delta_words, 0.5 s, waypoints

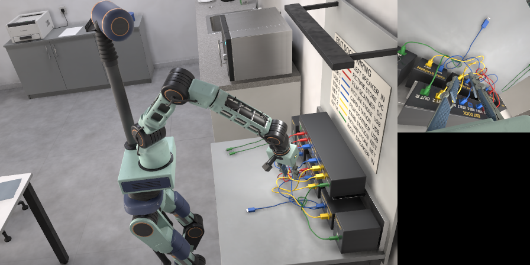R 224 962 1088, 23 92 31, -80 -1 60, 31. Base. Camera 1160, -8 55 83, 99 13 0

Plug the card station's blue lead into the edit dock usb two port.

R left 41 down 26 away 5 ccw 39 B500500500
